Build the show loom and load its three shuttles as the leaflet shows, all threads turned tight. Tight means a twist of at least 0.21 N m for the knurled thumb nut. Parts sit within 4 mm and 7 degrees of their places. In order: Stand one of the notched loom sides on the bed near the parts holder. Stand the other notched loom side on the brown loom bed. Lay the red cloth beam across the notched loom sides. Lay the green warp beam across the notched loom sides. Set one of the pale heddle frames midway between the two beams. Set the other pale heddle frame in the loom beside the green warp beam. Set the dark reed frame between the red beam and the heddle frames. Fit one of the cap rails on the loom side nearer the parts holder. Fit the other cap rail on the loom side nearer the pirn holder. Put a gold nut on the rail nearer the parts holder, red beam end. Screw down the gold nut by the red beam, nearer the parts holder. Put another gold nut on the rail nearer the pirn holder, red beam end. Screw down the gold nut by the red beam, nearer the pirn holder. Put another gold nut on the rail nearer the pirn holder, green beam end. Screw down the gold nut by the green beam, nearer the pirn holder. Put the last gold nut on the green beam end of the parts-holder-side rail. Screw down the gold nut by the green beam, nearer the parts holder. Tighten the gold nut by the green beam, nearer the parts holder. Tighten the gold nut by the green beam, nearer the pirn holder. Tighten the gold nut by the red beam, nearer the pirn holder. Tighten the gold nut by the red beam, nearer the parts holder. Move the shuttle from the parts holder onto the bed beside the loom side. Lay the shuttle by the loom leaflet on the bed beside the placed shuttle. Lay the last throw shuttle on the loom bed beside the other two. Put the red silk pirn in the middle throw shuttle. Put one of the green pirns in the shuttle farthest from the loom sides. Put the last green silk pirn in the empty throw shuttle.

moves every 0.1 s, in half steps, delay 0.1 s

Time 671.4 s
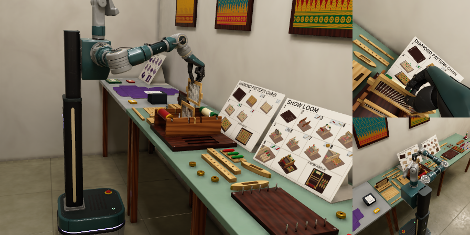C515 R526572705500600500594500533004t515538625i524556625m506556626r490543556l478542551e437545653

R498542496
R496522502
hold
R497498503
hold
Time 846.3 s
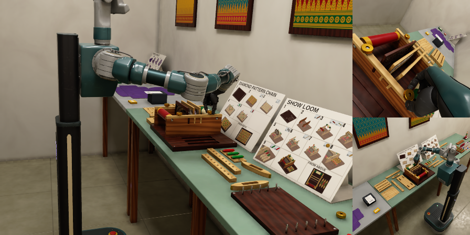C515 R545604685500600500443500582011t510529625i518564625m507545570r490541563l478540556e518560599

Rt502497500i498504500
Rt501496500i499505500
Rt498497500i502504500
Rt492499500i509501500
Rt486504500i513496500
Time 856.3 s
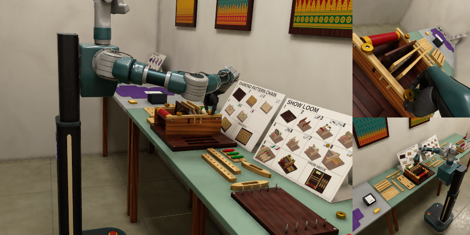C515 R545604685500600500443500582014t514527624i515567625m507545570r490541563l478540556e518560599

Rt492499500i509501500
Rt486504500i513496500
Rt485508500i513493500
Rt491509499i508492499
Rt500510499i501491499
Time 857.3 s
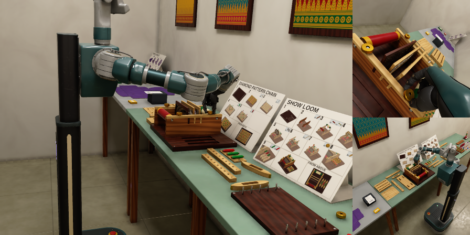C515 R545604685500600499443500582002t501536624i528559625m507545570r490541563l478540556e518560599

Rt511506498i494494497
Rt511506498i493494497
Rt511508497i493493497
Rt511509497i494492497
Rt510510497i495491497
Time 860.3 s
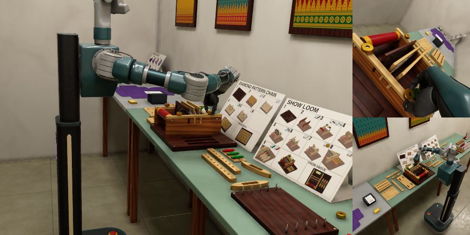C515 R545604685500600500443500582016t514526625i515568625m507545570r490541563l478540556e518560599

Rt485505500i514495500
Rt486508500i513493500
Rt493509500i507492500
Rt502510499i499491499
Rt508512499i494489498
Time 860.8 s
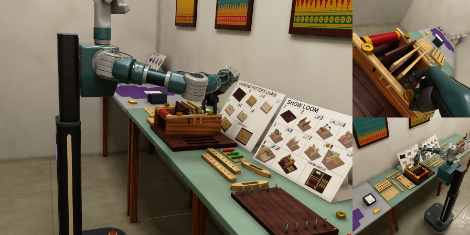C515 R545604685500600499443500582009t497531625i531563625m507545570r490541563l478540556e518560599

Rt509510499i493489497
Rt510506499i495492497
Ri495492497
Rt511506499i495493497
Rt511506498i494493496
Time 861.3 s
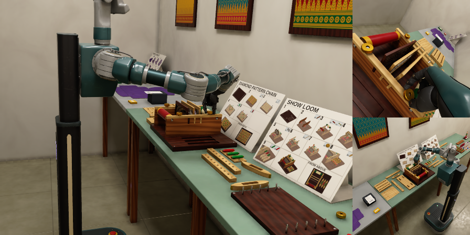C515 R545604685500600500443500582004t501534624i528560625m507545570r490541563l478540556e518560599

Rt512507498i493493497
Rt512508497i493492496
Rt512509497i494491497
Rt510511497i496490497
Rt508512497
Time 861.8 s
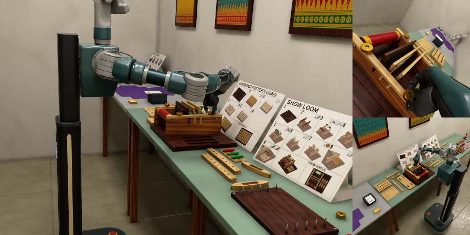C515 R545604685500600500443500582011t510529624i518565625m507545570r490541563l478540556e518560599

Rt503498500i499502500
Rt501495500i499505500
Rt499495500i502504500
Rt493498500i507501500
Rt487503500i513497500
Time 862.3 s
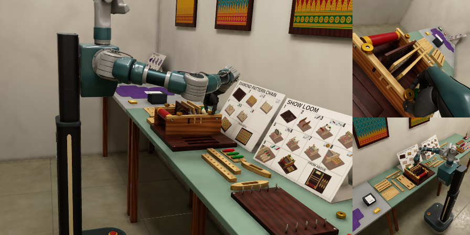C515 R545604685500600500443500582018t514524625i515569625m507545570r490541563l478540556e518560599

Rt485507500i514493500
Rt490509500i509492500
Rt499510499i502492499
Rt506511499i495490498
Rt509511499i493489497
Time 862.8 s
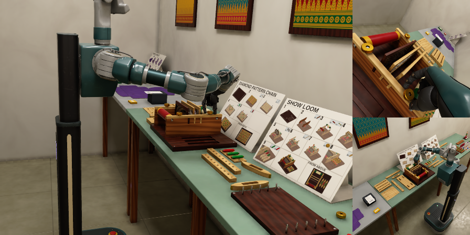C515 R545604685500600500443500582006t498532625i531561625m507545570r490541563l478540556e518560599

Rt510506500i495492498
Ri495493497
Rt510506499i495493497
Rt510506498i494493497
Rt511507498i494493497
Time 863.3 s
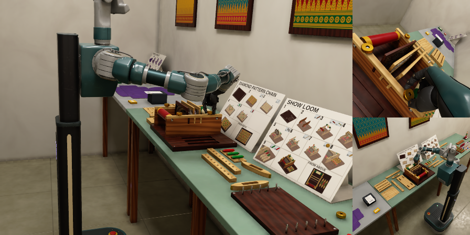C515 R545604685500600500443500582005t503533625i527561625m507545570r490541563l478540556e518560599

Rt511508497i494492496
Rt511509497i494491497
Rt510510497i495491497
hold
Rt502498500i497502500
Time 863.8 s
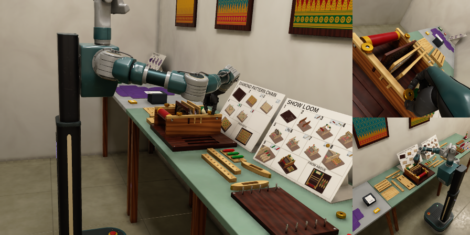C515 R545604685500600500443500582011t512529625i518565625m507545570r490541563l478540556e518560599

Rt501495500i499505500
hold
Rt496497500i504503500
Rt489501500i510499500
Rt485505500i514495500
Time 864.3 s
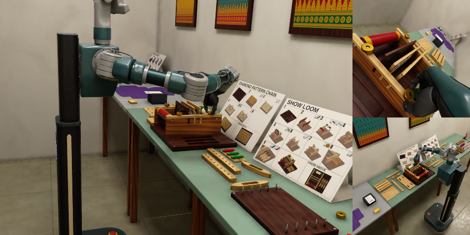C515 R545604685500600500443500582018t514524625i516570625m507545570r490541563l478540556e518560599

Rt487508500i513493500
Rt495509499i506492499
Rt503511499i498490498
Rt508512499i493488497
Rt510507500
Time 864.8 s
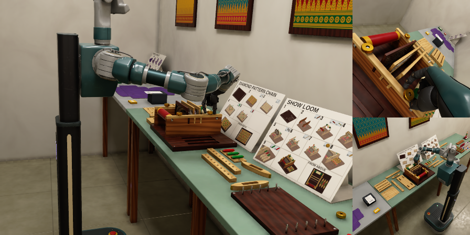C515 R545604685500600500443500582003t499535624i531560624m507545570r490541563l478540556e518560599

Rt509505500i495493498
Rt510505499i495494498
Rt510505498i494494497
Rt511506498i494494497
Rt511507498i494493497
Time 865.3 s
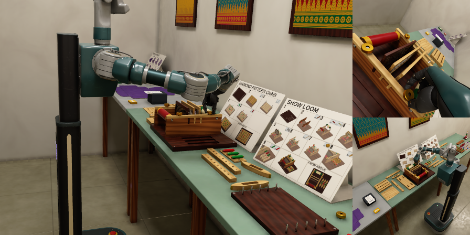C515 R545604685500600500443500582005t504533625i526561625m507545570r490541563l478540556e518560599

Rt511508497i494492497
Rt510509497i494491497
Rt510511497
Rt504499500i497501500
Rt502497500i499504500
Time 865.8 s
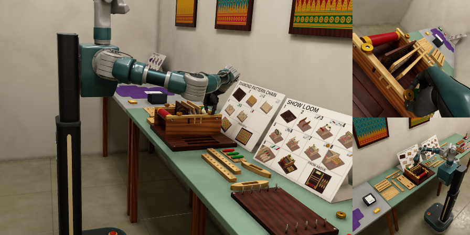C515 R545604685500600500443500582012t513528625i516564625m507545570r490541563l478540556e518560599

Rt501495500i499505500
Rt498497500i502504500
R496500502t492499500i508501500
Rt486504500i513496500
Rt485508500i514493500
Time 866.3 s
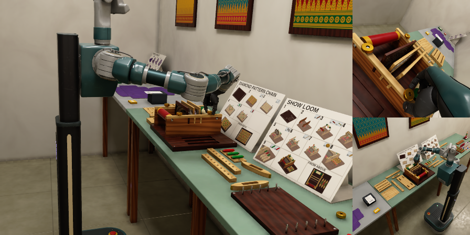C515 R545604685500600500443500582019t512524625i518570625m507545570r490541563l478540556e518560599

Rt491509500i508492500
Rt500510499i501491499
Rt508511499i495489498
Rt509511499i493489497
Rt510506500i495493498
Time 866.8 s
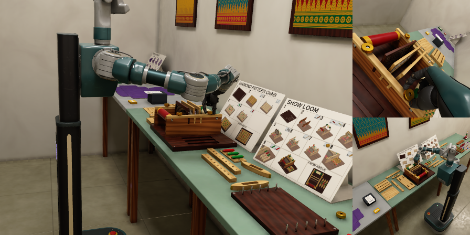C515 R545604685500600500443500582002t500535625i530559625m507545570r490541563l478540556e518560599

Rt509505499i495493497
Rt511505499i495493497
Rt511506498i494493497
Rt512507498i494493497
Rt512508497i493493496
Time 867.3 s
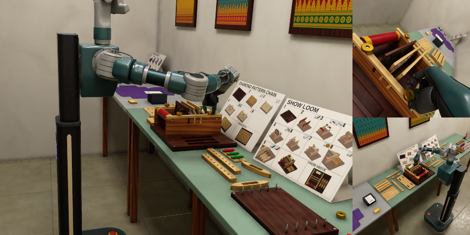C515 R545604685500600500443500582006t504532624i526561625m507545570r490541563l478540556e518560599

Rt512509497i494492497
Rt511510497i495491497
Ri497490497
Rt503499500i497502500
Rt502496500i499505500
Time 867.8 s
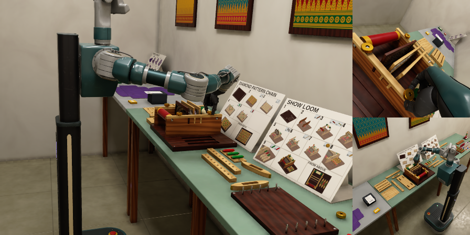C515 R545604685500600500443500582012t513528625i516565625m507545570r490541563l478540556e518560599

Rt500496500i501505500
Rt495498500i506502500
Rt488502500i512498500
Rt485506500i514494500
Rt489509500i511492500
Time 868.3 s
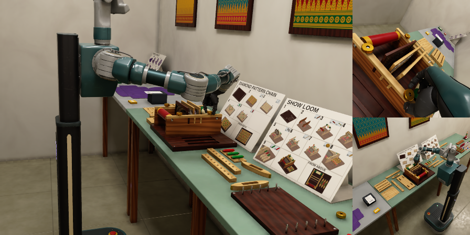C515 R545604685500600500443500582018t509524625i521569625m507545570r490541563l478540556e518560599

Rt496509499i503492499
Rt505511499i497490498
Rt509511499i494488497
Rt510507500i495492498
Rt510506500i495492498
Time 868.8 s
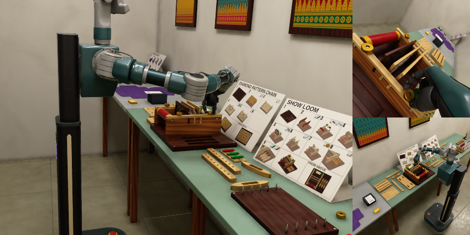C515 R545604685500600500443500582002t500535624i530559625m507545570r490541563l478540556e518560599

Rt510506499i494493497
Rt511506498i493493497
Rt512507498i493493497
Rt512508498i493492497
Rt511509497i494491497
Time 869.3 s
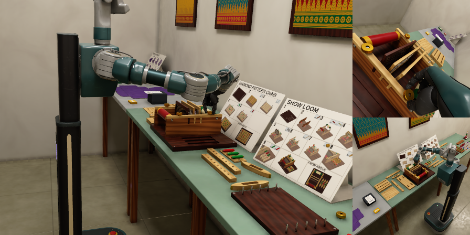C515 R545604685500600500443500582009t506530625i523563626m507545570r490541563l478540556e518560599

Rt510510497i495491497
Rt509511497i497490497
Rt503499500i497502500
Rt501496500i498504500
Rt500495500i499505500
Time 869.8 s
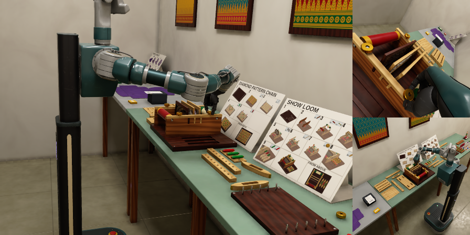C515 R545604685500600500443500582013t514527625i515566625m507545570r490541563l478540556e518560599

Rt497497499i504503499
Rt491500500i510500500
Rt485505500i514496500
Rt486508500i513493500
Rt493509499i507492499
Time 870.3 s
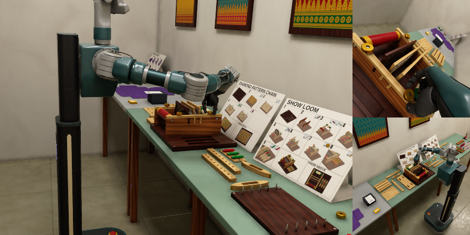C515 R545604685500600499443500582015t502526625i527567625m507545570r490541563l478540556e518560599

Rt502510499i499491498
Rt508511499i494489498
Rt509510499i494489498
Rt509506500i495493498
Rt509505500
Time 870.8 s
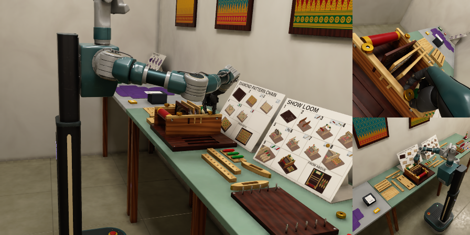C515 R545604685500600500443500582001t501535624i529558625m507545570r490541563l478540556e518560599

Rt510505499i494494497
Rt511506498i494494497
Rt511507498i493494497
R498500501t512508497i494493497
Rt511509497i494492497
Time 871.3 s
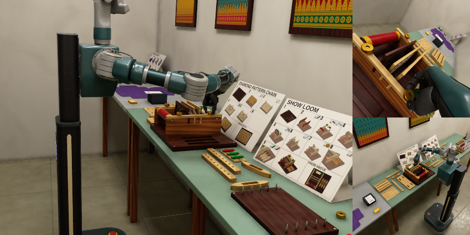C515 R545604685500600500443500582009t507530625i522563625m507545570r490541563l478540556e518560599

Rt510510497
Ri498490497
Rt502497500i498503500
Rt501495499i499506500
Rt498495500i501505500
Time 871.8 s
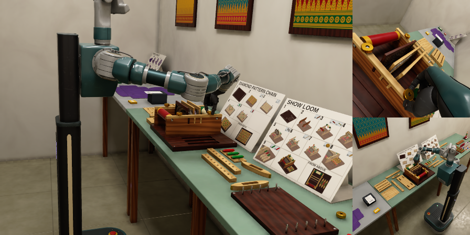C515 R545604685500600500443500582014t515527625i515566625m507545570r490541563l478540556e518560599

Rt493498500i507502500
Rt487503500i513497500
Rt485507500i514493500
Rt489509500i509492500
Rt498509500i502492499
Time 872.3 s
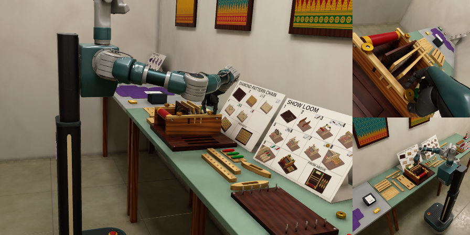C515 R545604685500600499443500582012t500528625i530565625m507545570r490541563l478540556e518560599

Rt506511499i496490498
Rt510512499i494489497
Rt510506500i495492498
Ri495493498
Rt509505499i494494498
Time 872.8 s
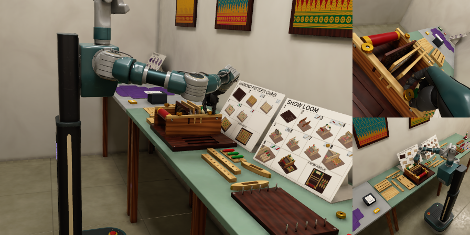C515 R545604685500600500443500582002t502535625i529559625m507545570r490541563l478540556e518560599

Rt510506498i493494497
Rt511506498i493493497
Rt512508497i494493496
Rt512509497i495492497
Rt511510497i496491497
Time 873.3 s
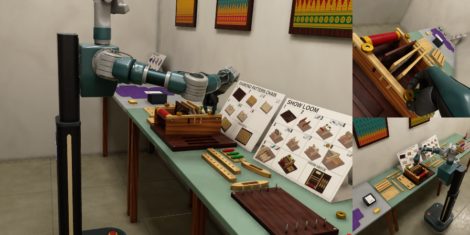C515 R545604685500600500443500582010t508530625i520564625m507545570r490541563l478540556e518560599

Ri497490497
Rt503499500i497502500
Rt501496499i498505500
Rt500496499i500505500
Rt496497500i505503500
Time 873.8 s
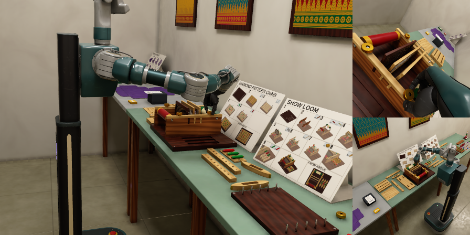C515 R545604685500600500443500582016t514526624i515568625m507545570r490541563l478540556e518560599

Rt490501500i511499500
Rt485506500i514494500
Rt487508500i512492500
Rt494509500i505492499
Rt503510500i497490499
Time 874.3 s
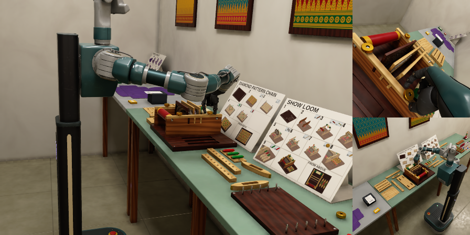C515 R545604685500600500443500582010t498530624i531564625m507545570r490541563l478540556e518560599

Rt509512499i494489497
Rt510507500i494491498
Rt509506500i495493498
Rt510506499i495493497
Rt510506499i494493497
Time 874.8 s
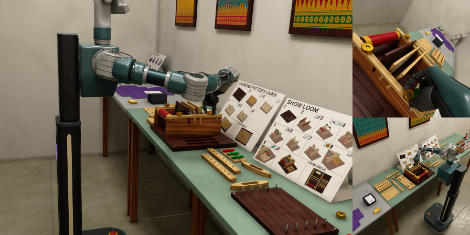C515 R545604685500600500443500582003t501534625i528560625m507545570r490541563l478540556e518560599

Rt512506498i494493497
Rt512507498i493493497
Rt512508497i494492497
Rt511510497i494491497
Rt510511497
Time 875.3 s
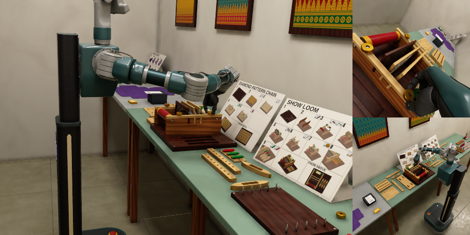C515 R545604685500600500443500582011t509529625i520565626m507545570r490541563l478540556e518560599

Rt505500500i497501500
Rt503497500i499503500
Rt501496499i499505499
Rt498497499i502503499
Rt492500500i508500500
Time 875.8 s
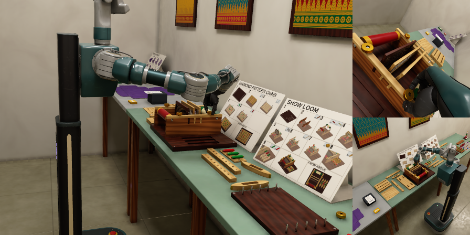C515 R545604685500600500443500582017t514525624i515569625m507545570r490541563l478540556e518560599

Rt486504500i513496500
Rt486507500i514493500
Rt491508500i508492500
Rt500509500i501491499
Rt507512499i495489498
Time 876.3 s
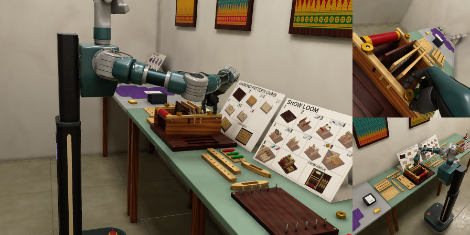C515 R545604685500600499443500582008t498531624i532562625m507545570r490541563l478540556e518560599

Rt509512499i493489497
Rt509506500i494492498
Rt510505499i495493497
Rt511506499i495493497
Rt511507498i494493497
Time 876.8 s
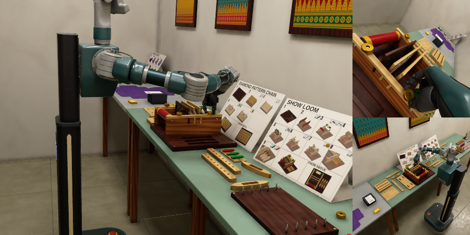C515 R545604685500600500443500582004t503533625i528560625m507545570r490541563l478540556e518560599

Rt510507498i493493497
Rt511508497i493492496
Rt510509497i494491497
Rt510510497i496490497
Ri498490497
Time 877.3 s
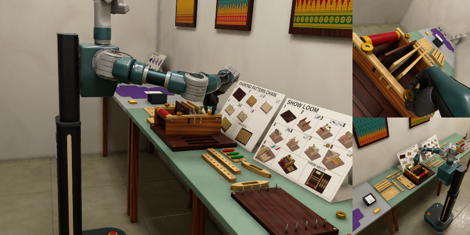C515 R545604685500600500443500582011t512529625i518565625m507545570r490541563l478540556e518560599

Rt502498500i498502500
Rt501495500i499505500
Rt499495500i500505500
Rt494497500i505503500
Rt488502500i512498500
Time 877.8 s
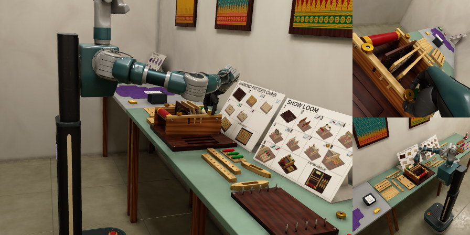C515 R545604685500600500443500582018t514524625i516570625m507545570r490541563l478540556e518560599

Rt485507500i515494500
Rt489509500i511492500
R496500502t496509499i503492499
Rt505511499i497490498
Rt509511499i493488497
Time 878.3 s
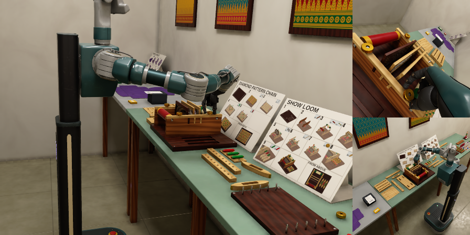C515 R545604685500600500443500582004t499534625i531561625m507545570r490541563l478540556e518560599

Rt510506500i495492498
Ri495493498
Rt510505499i495494497
Rt510506498i494494497
Rt511506498i494494497
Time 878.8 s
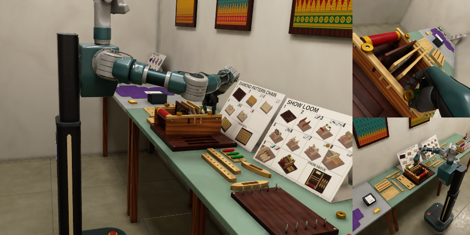C515 R545604685500600500443500582004t503533625i527560625m507545570r490541563l478540556e518560599

Rt512507497i494493497
Rt512508497i494492497
Rt511510497i495492497
Rt509511497i496491497
Rt504499500i497502500
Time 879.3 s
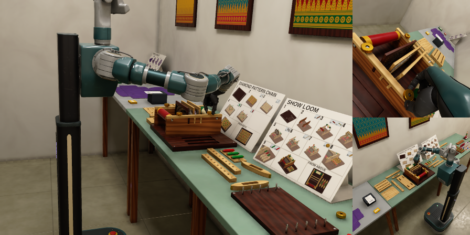C515 R545604685500600500443500582011t512528624i517564625m507545570r490541563l478540556e518560599

Rt502496500i498505500
Rt501496500i499506500
Rt497497500i503504500
Rt491500500i510500500
Rt485505500i514495500
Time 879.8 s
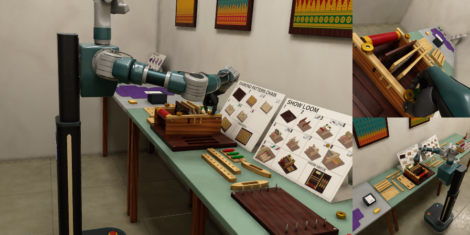C515 R545604685500600500443500582019t513524624i517570625m507545570r490541563l478540556e518560599

Rt486508500i514492500
Rt493509500i507492500
Rt502510499i499491499
Rt508512499i493489498
Rt509510499i493489497
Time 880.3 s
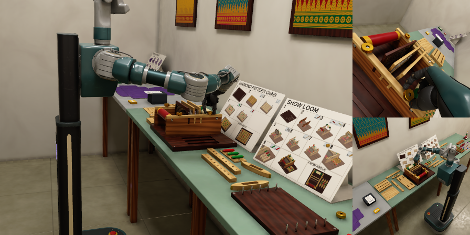C515 R545604685500600500443500582002t500535624i530559625m507545570r490541563l478540556e518560599

Rt509506500i495493498
Rt510505499
R498500501t511505499i495494497
Rt511506498i494494497
Rt512507498i493494497
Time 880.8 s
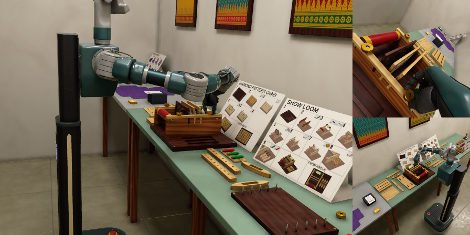C515 R545604685500600500443500582005t503533624i526561625m507545570r490541563l478540556e518560599

Rt512508498i493493497
Rt512509498i494492497
Rt513510497i496491497
hold
Rt508506498i499494498
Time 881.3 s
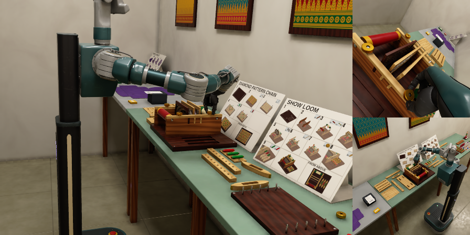C515 R545604685500600500443500582010t509529624i517564625m507545570r490541563l478540556e518560599

Rt506499500i499502500
Rt505494500i498506500
hold
hold
hold
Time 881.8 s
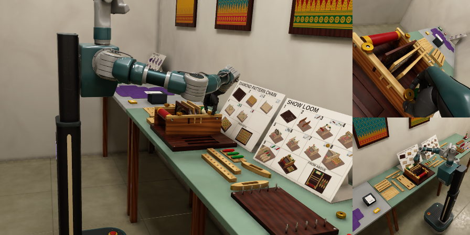C515 R545604685500600500443500582019t514524624i515570625m507545570r490541563l478540556e518560599

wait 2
Rm500500502r500499501l500500501
Rr500500502l501499503
hold
Rt500498500i500502500m499500502r500500502
Rl500500501
Ri500502500m500499501
Rm500499501r500499501
R496488502
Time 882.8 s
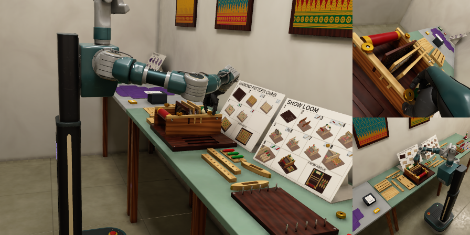C515 R545604685500600500443500582022t514521624i515573625m506544573r490541565l479539559e518560599

R496472502
R501460493502506499500
R509458474502514499500e497478469
R517468453500524500500e494478450
R522486436500534500500
